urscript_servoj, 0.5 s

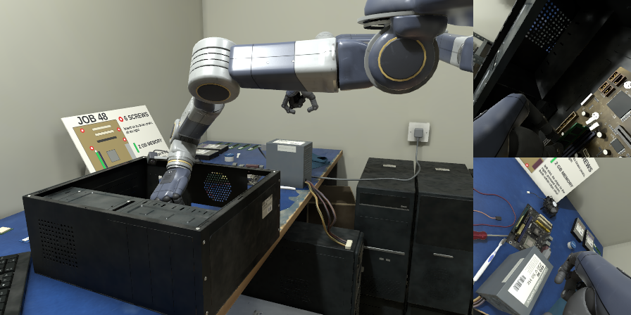R joints 26 99 -92 71 75 -69 19, 632 -135 254, -1 -31 -95, 90 41 -14, 26, tips 16 18 107, 17 75 107, 6 44 74, -10 40 66, -22 39 60. L joints 38 85 -124 52 86 -96 127, 471 436 50, -25 -8 -97, 45 -89 -4, 0, tips 15 -38 124, 17 -51 125, 6 -45 63, -10 -43 56, -22 -42 51. Torso joints 659. Base. Camera -265 775 411, 79 -56 -24, -58 -81 -2
servoj([0.4581, 1.7334, -1.5990, 1.2472, 1.3150, -1.2046, 0.3230]) # right
rq_move(186) # right
set_thumb([0.016, 0.018, 0.107]) # right
set_index([0.017, 0.075, 0.107]) # right
set_middle([0.006, 0.044, 0.074]) # right
set_ring([-0.010, 0.040, 0.066]) # right
set_little([-0.022, 0.039, 0.060]) # right
servoj([0.6646, 1.4870, -2.1724, 0.9041, 1.5068, -1.6699, 2.2173]) # left
rq_move(255) # left
set_thumb([0.015, -0.038, 0.124]) # left
set_index([0.017, -0.051, 0.125]) # left
set_middle([0.006, -0.045, 0.063]) # left
set_ring([-0.010, -0.043, 0.056]) # left
set_little([-0.022, -0.042, 0.051]) # left
set_torso([0.659])
set_base([0.000, 0.000, 0.0000])

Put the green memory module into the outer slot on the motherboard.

rq_move(185) # right
set_ring([-0.010, 0.040, 0.065]) # right
servoj([0.6707, 1.4875, -2.1745, 0.9255, 1.4963, -1.6595, 2.2442]) # left
set_thumb([0.018, -0.050, 0.120]) # left
set_index([0.019, -0.038, 0.120]) # left
set_little([-0.021, -0.041, 0.051]) # left
set_base([0.000, 0.000, -0.0002])
